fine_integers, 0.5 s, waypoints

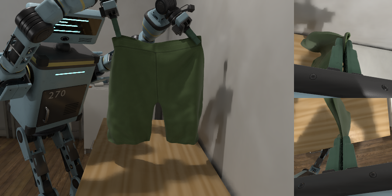R 467 11 1378, 25 18 -95, 64 -77 2, 3. L 717 227 1368, 69 19 -70, 53 -79 31, 4. Base. Camera 1124 -678 1370, -56 79 -26, 80 59 6
46726,1094,137769,-28362,-10373,-4675,302,71690,22712,136809,26548,9917,11919,363,0,0,0

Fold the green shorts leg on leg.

46729,1084,137790,-28332,-10397,-4678,539,71698,22739,136778,26536,9906,11946,513,-32,-18,-7
